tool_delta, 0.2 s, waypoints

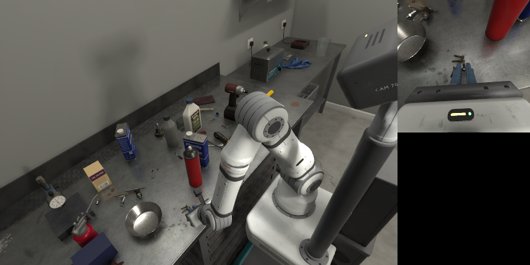R -105 820 490, -46 69 56, 78 2 62, 10. Base. Camera 853, -6 64 77, 100 10 0

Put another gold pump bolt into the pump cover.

R535532486493506525490 B500500500
